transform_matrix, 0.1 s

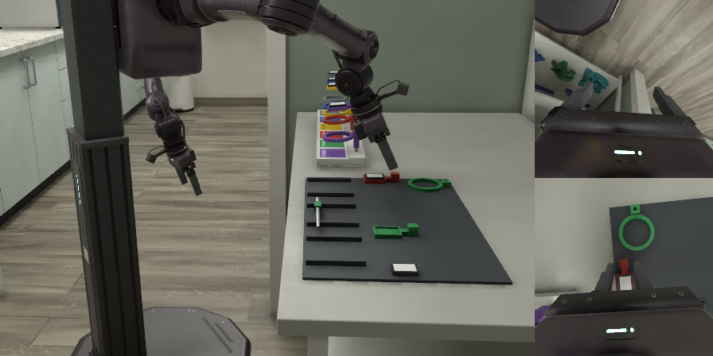R 444 -426 875, 36 -23 -90, -53 -85 1, 35. L 220 269 638, 30 0 -96, 0 100 0, 110. Base. Camera -431 -1476 1305, 44 83 -33, 88 -47 -1
right matrix: 0.767 -0.533 0.358 0.444 -0.480 -0.846 -0.232 -0.426 0.427 0.006 -0.904 0.875; gripper: 0.035
left matrix: -0.955 -0.004 0.295 0.220 -0.004 1.000 0.001 0.269 -0.295 0.000 -0.955 0.638; gripper: 0.110
base: 0.000 0.000 0.000

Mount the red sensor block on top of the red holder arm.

right matrix: 0.734 -0.533 0.421 0.448 -0.463 -0.846 -0.263 -0.429 0.497 -0.002 -0.868 0.876
